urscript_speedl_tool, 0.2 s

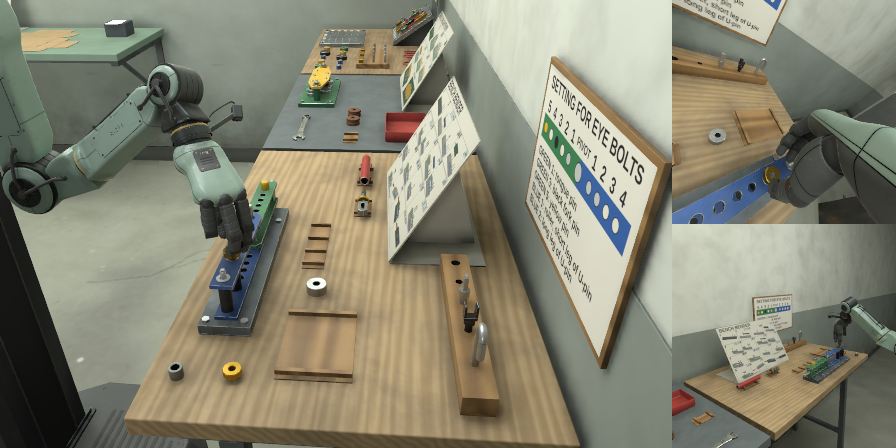R -185 486 792, 0 100 0, 51 0 -86, 39, tips 19 27 149, 31 85 150, 8 85 150, -13 48 80. Base. Camera 626, -1 50 86, 100 1 0

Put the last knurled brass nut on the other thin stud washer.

speedl(in_tool([-0.104, 0.191, -0.040, -0.01, 0.01, -0.07]), a=5)
rq_move(170)
set_thumb([0.000, 0.000, 0.000])
set_index([0.000, 0.000, 0.000])
set_middle([0.000, 0.000, 0.000])
set_ring([0.000, 0.000, 0.000])
set_base([0.000, 0.000, 0.00])
